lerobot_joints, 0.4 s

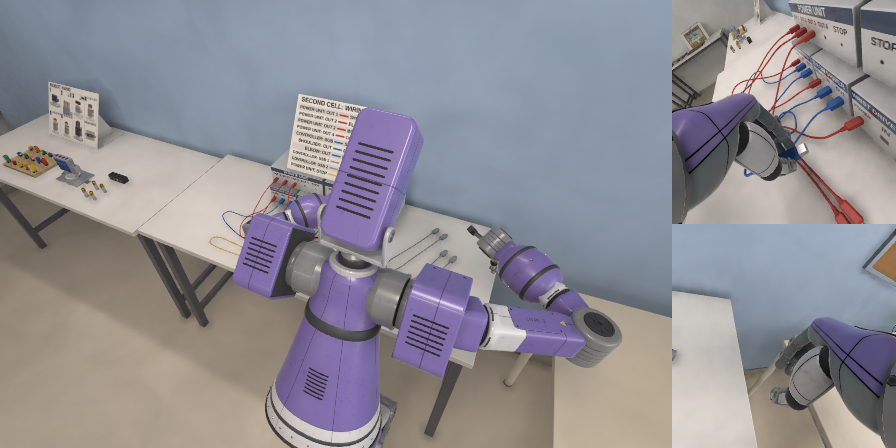R joints 82 71 -68 127 41 -88 94, 467 -307 192, 7 6 -100, 78 -62 2, 25, tips 15 27 124, 24 67 125, 7 66 125, -10 41 66. L joints 63 44 -51 96 23 -112 123, 502 338 82, 11 2 -99, 0 -100 -2, 10, tips 15 -33 125, 24 -58 126, 7 -58 126, -11 -43 55. Torso joints 467. Base. Camera -416 -218 1113, 64 34 -69, 44 -90 -3
{"right_j1.pos": 82.3, "right_j2.pos": 71.3, "right_j3.pos": -67.7, "right_j4.pos": 126.8, "right_j5.pos": 41.1, "right_j6.pos": -87.8, "right_j7.pos": 94.2, "right_grip.pos": 26, "right_thumb_x.pos": 14.9, "right_thumb_y.pos": 26.6, "right_thumb_z.pos": 124.2, "right_index_x.pos": 23.5, "right_index_y.pos": 66.8, "right_index_z.pos": 125.5, "right_middle_x.pos": 6.6, "right_middle_y.pos": 66.4, "right_middle_z.pos": 125.0, "right_ring_x.pos": -9.9, "right_ring_y.pos": 40.5, "right_ring_z.pos": 65.8, "left_j1.pos": 63.3, "left_j2.pos": 44.1, "left_j3.pos": -51.1, "left_j4.pos": 95.9, "left_j5.pos": 22.9, "left_j6.pos": -111.9, "left_j7.pos": 122.8, "left_grip.pos": 11, "left_thumb_x.pos": 15.1, "left_thumb_y.pos": -32.9, "left_thumb_z.pos": 124.7, "left_index_x.pos": 23.5, "left_index_y.pos": -58.2, "left_index_z.pos": 125.9, "left_middle_x.pos": 6.9, "left_middle_y.pos": -58.3, "left_middle_z.pos": 125.6, "left_ring_x.pos": -10.6, "left_ring_y.pos": -43.5, "left_ring_z.pos": 55.5, "t1.pos": 467.5, "forward.pos": 0.0, "left.pos": 0.0, "turn_left.pos": 0.0}

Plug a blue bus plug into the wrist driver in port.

{"right_j1.pos": 82.4, "right_j2.pos": 71.4, "right_j3.pos": -67.7, "right_j4.pos": 127.4, "right_j5.pos": 41.1, "right_j6.pos": -88.2, "right_j7.pos": 94.5, "right_grip.pos": 27, "right_thumb_x.pos": 15.1, "right_thumb_y.pos": 26.1, "right_thumb_z.pos": 124.2, "right_index_x.pos": 23.6, "right_index_y.pos": 66.3, "right_index_z.pos": 125.5, "right_middle_x.pos": 6.6, "right_middle_y.pos": 66.4, "right_middle_z.pos": 125.0, "right_ring_x.pos": -9.9, "right_ring_y.pos": 40.5, "right_ring_z.pos": 65.8, "left_j1.pos": 63.0, "left_j2.pos": 44.5, "left_j3.pos": -50.9, "left_j4.pos": 96.5, "left_j5.pos": 23.1, "left_j6.pos": -111.9, "left_j7.pos": 123.0, "left_grip.pos": 0, "left_thumb_x.pos": 16.8, "left_thumb_y.pos": -45.9, "left_thumb_z.pos": 120.7, "left_index_x.pos": 22.2, "left_index_y.pos": -52.0, "left_index_z.pos": 123.8, "left_middle_x.pos": 6.4, "left_middle_y.pos": -52.2, "left_middle_z.pos": 122.8, "left_ring_x.pos": -10.7, "left_ring_y.pos": -43.6, "left_ring_z.pos": 55.5, "t1.pos": 467.4, "forward.pos": 27.1, "left.pos": -25.0, "turn_left.pos": 0.0}
